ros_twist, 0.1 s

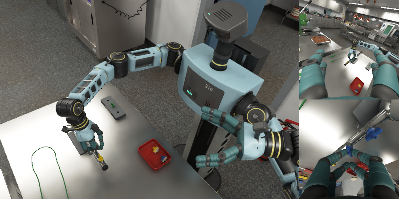R 564 -106 963, -23 21 -95, -69 -73 0, 7, tips 18 -10 131, 19 13 131, -19 8 132, -19 -5 132. L 414 232 1291, 60 -78 -19, -74 -63 24, 112, tips 19 66 131, 19 -66 131, -19 -66 131, -19 66 131. Base. Camera 745 395 1738, -47 -53 -70, -79 61 6

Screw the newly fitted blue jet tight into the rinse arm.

right_twist: {linear: {x: 0.016, y: 0.011, z: 0.007}, angular: {x: -0.01, y: 0.00, z: -1.38}}
right_gripper: {position: 0.000}
right_thumb: {thumb_x: 0.000, thumb_y: 0.109, thumb_z: -0.105}
right_index: {index_x: 0.000, index_y: -0.138, index_z: -0.182}
right_middle: {middle_x: 0.000, middle_y: -0.128, middle_z: -0.181}
right_ring: {ring_x: 0.000, ring_y: 0.125, ring_z: -0.192}
left_twist: {linear: {x: 0.000, y: 0.000, z: 0.000}, angular: {x: 0.00, y: 0.00, z: 0.00}}
left_gripper: {position: 0.112}
left_thumb: {thumb_x: 0.000, thumb_y: 0.000, thumb_z: 0.000}
left_index: {index_x: 0.000, index_y: 0.000, index_z: 0.000}
left_middle: {middle_x: 0.000, middle_y: 0.000, middle_z: 0.000}
left_ring: {ring_x: 0.000, ring_y: 0.000, ring_z: 0.000}
cmd_vel: {linear: {x: 0.000, y: 0.000}, angular: {z: 0.00}}
